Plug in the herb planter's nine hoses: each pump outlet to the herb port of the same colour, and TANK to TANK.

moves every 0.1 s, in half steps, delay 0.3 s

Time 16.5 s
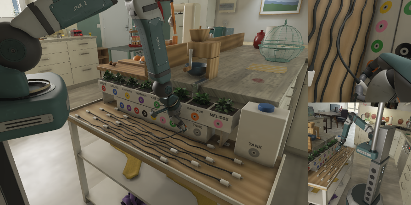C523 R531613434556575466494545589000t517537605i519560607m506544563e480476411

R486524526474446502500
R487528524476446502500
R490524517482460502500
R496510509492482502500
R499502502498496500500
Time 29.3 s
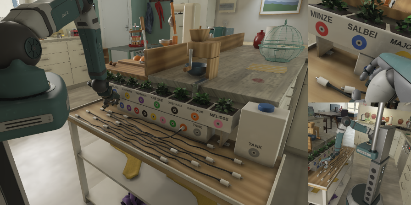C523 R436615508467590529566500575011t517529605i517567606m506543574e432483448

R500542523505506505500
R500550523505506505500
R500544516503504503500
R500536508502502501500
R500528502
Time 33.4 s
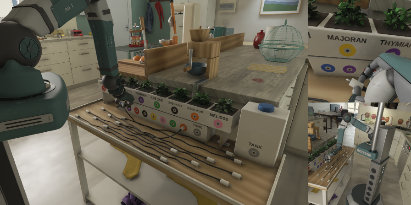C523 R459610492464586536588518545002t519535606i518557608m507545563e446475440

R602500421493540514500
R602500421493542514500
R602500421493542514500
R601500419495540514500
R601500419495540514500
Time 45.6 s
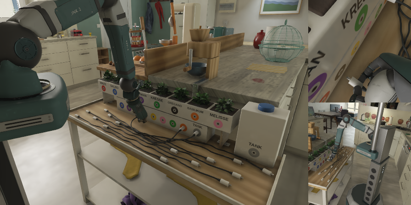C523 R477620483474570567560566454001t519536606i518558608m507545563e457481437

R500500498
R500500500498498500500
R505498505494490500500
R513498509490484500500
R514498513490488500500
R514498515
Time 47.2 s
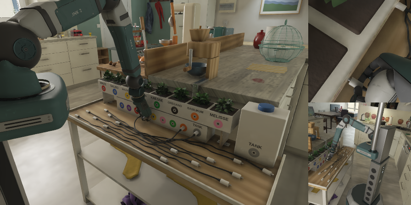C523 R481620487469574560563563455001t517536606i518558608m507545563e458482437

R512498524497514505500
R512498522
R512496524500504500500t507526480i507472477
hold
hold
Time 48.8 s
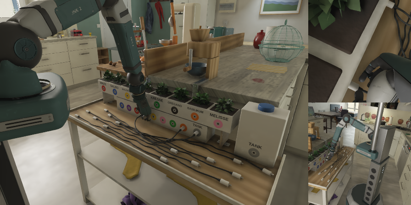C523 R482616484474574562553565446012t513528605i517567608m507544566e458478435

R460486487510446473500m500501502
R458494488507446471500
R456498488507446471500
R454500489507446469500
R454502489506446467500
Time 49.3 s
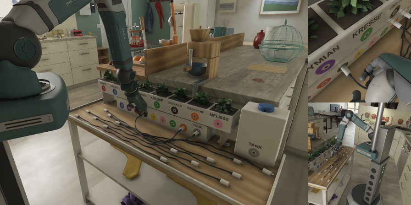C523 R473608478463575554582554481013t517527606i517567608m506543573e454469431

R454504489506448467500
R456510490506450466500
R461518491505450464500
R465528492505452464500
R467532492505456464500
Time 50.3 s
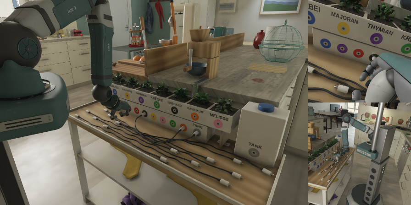C523 R454614472476592530579501562013t517527606i517567608m507544574e449479440

R492546533492502510500
R492554533492502510500
R495546522494502508500
R496538509
R499530502
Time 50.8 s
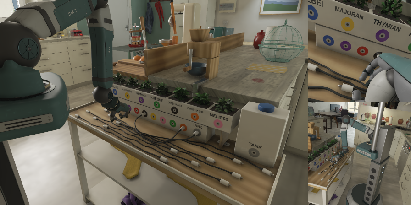C523 R453619475473592528579505561013t517527606i517567608m507544574e448483443

R500518500
hold
R500508498
Ri499502503
Rt501504500i500498502
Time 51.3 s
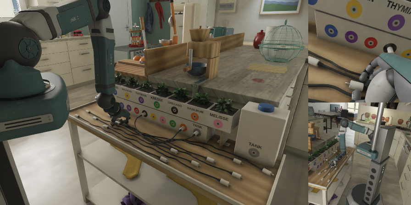C523 R453628479470592526579509561012t517527606i518565606m507544574e448490446

Ri500497502
Rt501505500
Rt500504500i499502502
hold
hold
Rt500500499i500498501
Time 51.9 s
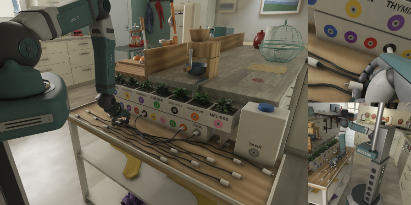C523 R453628479470592527579508561007t518531606i518563606m507544574e448490446

Rt501510494i502489496m500500498
Rt502520488i504480490m500500497
Rt500500501i499504502m500500501
Rt500508497i501492498m500499500
Rt502519490i504483491m500500498
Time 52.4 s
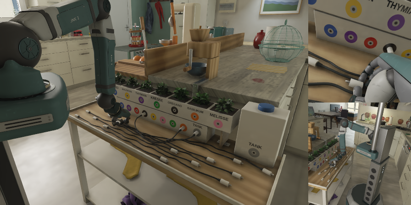C523 R453628479470592526579508561002t518535604i519561605m507544573e448490446

R497502497t503526482i505476484m500500497
R497484497499502502500t504526481i506475483m500500497
R499462496499504504500m500500497
R514436497499518513500i506474482m500500497
R528426495497532521500m500500497
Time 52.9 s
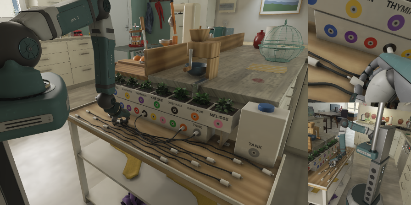C523 R453627479470592526579509560000t519538605i518561606m507544571e448490446

R538434495497542528500t503525480i506474481m500500497
R545448491497546528500
R551466491499548527500m500500497
R555480490498550525500
R559492489498550525500
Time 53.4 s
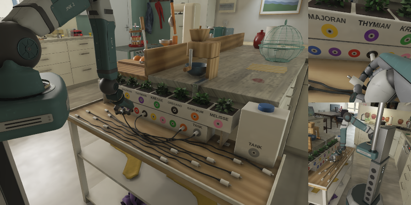C523 R459611477462586535590526535000t519538606i518561607m507544566e449472436

R561498489498550523500i506474480m500501499
R561502489498550523500
R559508489498550523500
R557520488498550523500
R555534488498552523500
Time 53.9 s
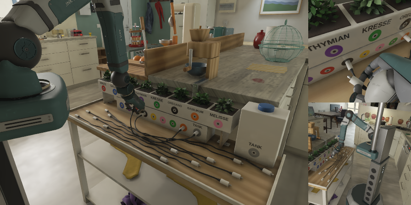C523 R473608476462578550589545497000t519538606i518561608m507544563e454469431

R551552489497552521500
R543562491497548519500
R527544493497530513500
hold
hold
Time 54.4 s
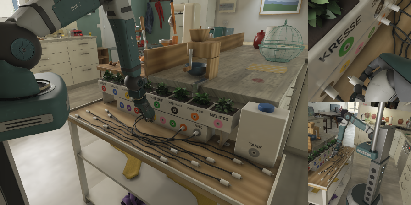C523 R486616474473573563568561458000t519538606i518561608m507545563e462475430

hold
hold
hold
R502498501496494501500
R504498507491490504500
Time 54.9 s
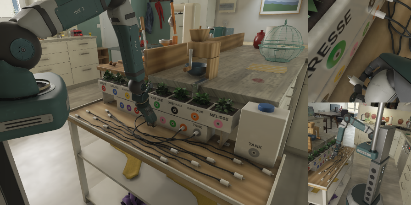C523 R489620474476572565561563452000t519538606i518561608m507545563e465480431

R506498509489488505500
R506498509489488505500
R509498510493492504500
R512498514
R512498516
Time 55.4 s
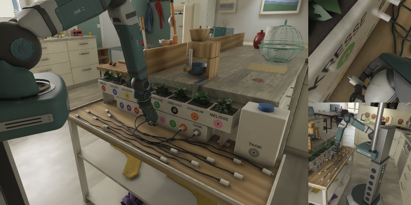C523 R489620475470576558563561452000t519538606i518561608m507545563e465480431

R512498514
R509498512
hold
hold
hold
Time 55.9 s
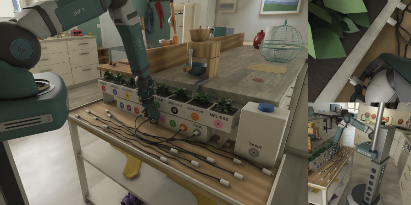C523 R491619477468577556563561452000t518538605i518561608m507545563e465482432

hold
R507500513502510501500
R513500517503518503500
R516500521503518503500
R517498525502510501500
R517498527502506500500
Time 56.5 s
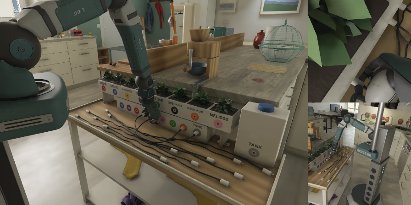C523 R492619478470576558560562450000t517538605i518561608m507545563e465482432

R516498521
R516498523
hold
hold
hold
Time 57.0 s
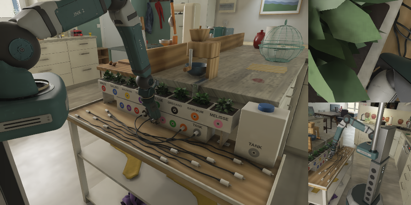C523 R493619479473575560555563446000t514538605i518561607m507545563e465483432

R506498509t504514492i503485492
R500500500t501500500i500499500
R500500498t500498500i500502500
R499498496t499496500i499504500
R498484482498502500500t500492500i499506499m500499503
R493466465500502500500t502490501i499506500m500500506
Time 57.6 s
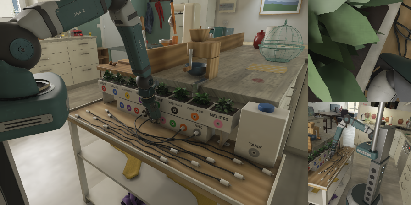C523 R493619479474575561556563446000t514537605i518561608m507545563e465482432

R475450467504486493500t504494501i500502500m500498507
R450446482509468485500t503498501m500500506
R433460504510454481500m500500505
R425480521511450479500
R423494532511448477500t501500500m500500503
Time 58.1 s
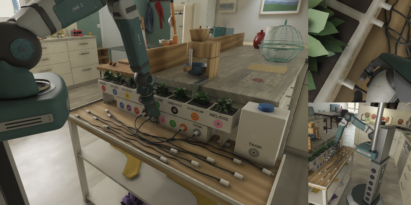C523 R490611474473575561561562451013t516527606i517567608m507543569e462472428

R420498536511448477500
R419500537511448477500
R419500539511448477500
R419500539513448476500
R419502537512450474500
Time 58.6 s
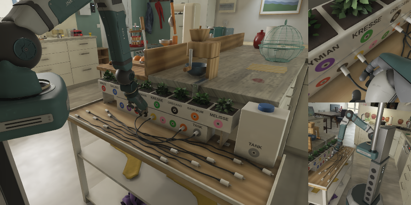C523 R472607478463576553585551486012t517527606i518567608m507543574e454469431

R418506535512450474500
R420512534514450474500
R428530533516452471500
R438542526516456471500
R462532514510474481500
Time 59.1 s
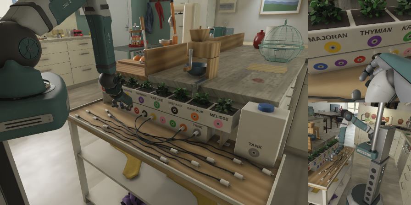C523 R452608488458580542590530532012t517527606i518567608m507543574e443472439

R485512506
hold
R500500500500500500500
hold
hold
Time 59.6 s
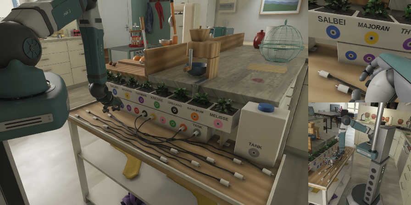C523 R440615493462585538580509560012t517527606i518567608m507543574e437482446

R490520519500498500500
R482542535500494500500
R481550538500494500500
R486544526500496500500
R495536512
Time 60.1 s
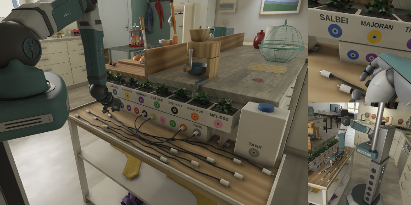C523 R438619496461585537578509562012t517527606i518567608m507543574e436486448

R499532504
R500520502
hold
Ri499502503
Ri499503503
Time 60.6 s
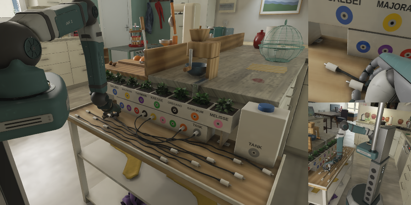C523 R437628500461584536577509563011t517527606i518565605m507543574e435495451

R497506497t500505500i499498503
hold
Ri500497502
Rt500503500i499503501
hold
Rt500502500
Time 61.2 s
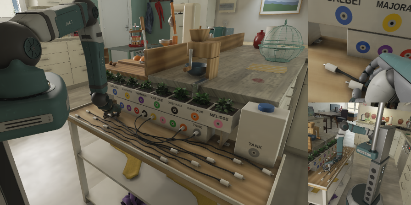C523 R437627501461584537577508563007t517531606i518563606m507543574e435495451

Rt500500499i500498501
Rt502509495i502489497m500500497
Rt503519488i504480491
Rt504526482i505476485m500500497
R497500497t503527482i505476485m500500497
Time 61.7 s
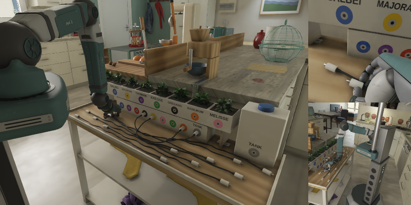C523 R437628500461584536577508563003t518535605i518561605m507543574e435495451

R499480496m500500497
R503454495499504502500t504527480i506475484m500500497
R519424487494516510500t504528478i506474481m500500497
R541412475490528519500i506474480m500500497
R568428460489540523500
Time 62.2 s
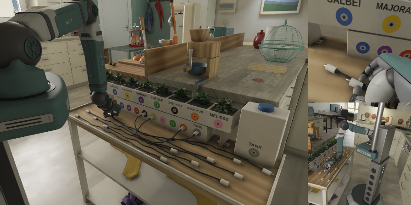C523 R437623500460584536578509562001t518536607i518560607m507543569e435491450

R590452447487548524500m500500497
R602476439488552526500
R608490436487556524500
R611500433489556523500i506474478m500501498
R611500433491556523500
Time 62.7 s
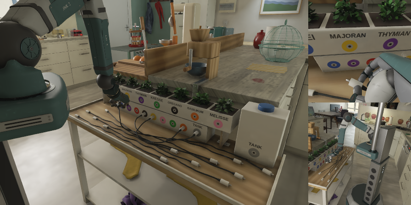C523 R452608491458580542589528534000t518536607i518560608m507544565e441474441

R609502433493556520500
R607504434493556520500
R604516439493554520500
R597530445493552520500
R580554457492546518500
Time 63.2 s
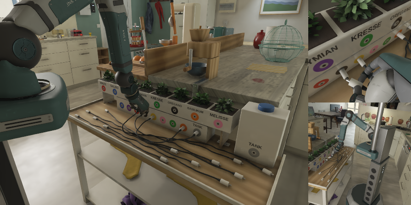C523 R479608475467576556586548486001t518536607i518560608m507545563e457470430

R561566470494536516500
R535548483496520509500
R514518490
R503502495
R501500498500500500500
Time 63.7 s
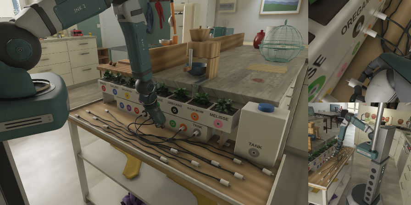C523 R500620464478575563563560451001t518536607i518560608m507545563e472480425

hold
hold
R505496505509508496500
R513494511515514492500
R514496515511510493500
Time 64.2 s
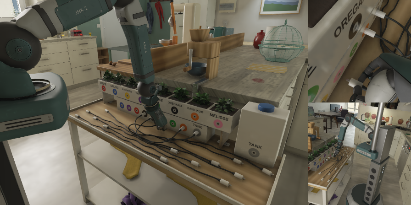C523 R500620464479575563563560450001t518536607i518560608m507545563e472480425

R514498515
R512500516
R512500514500500500500
R511498512
R509498510
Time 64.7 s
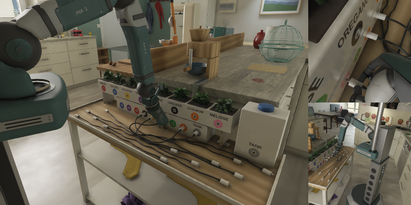C523 R504619467486571569562561451001t518536607i518560608m507545563e472481425

hold
hold
R512498514500508506500
R514498521497516513500
R516498523497516511500
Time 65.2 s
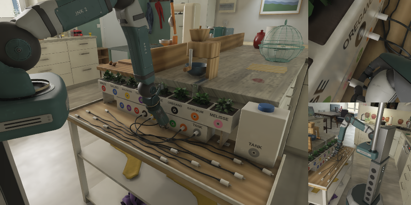C523 R504619468485571569562561451000t517537606i518560608m507545563e472482425

R518498524498510507500
R519496526499504504500
R518498524499502502500
hold
hold
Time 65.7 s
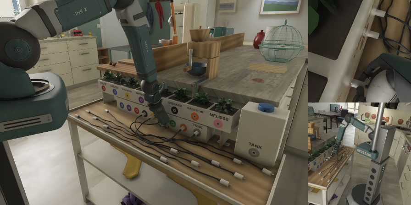C523 R505619470487571569552564443000t514538605i518560608m507545563e472482426

hold
hold
hold
R508498508t506518488i504481487
R500500500t501505498i501495498
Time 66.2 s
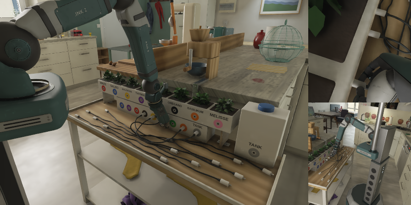C523 R506619470486572568550564442000t513538605i518561608m507545563e472482426

R500500498t500498500i500501500
R499496496t499496500i499504500
R497484480500502500500t500494500i499507500m500500501
R496470460500502498500t502491500i499507499m500499506
R498458451498484492500t503493501i499503500m500499508
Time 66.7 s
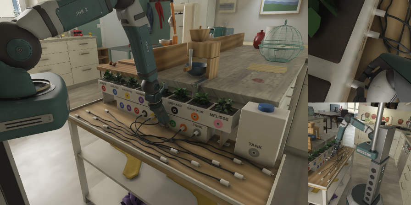C523 R506619470487571569551564443002t513536606i518561608m507545563e472482426

R501458454494464485500t503496501m499499508
R504464460491452482500t502499501i500499500m499500506
R507472463490446478500
R509482461488446476500t501500500
R510492456486446477500m500500501
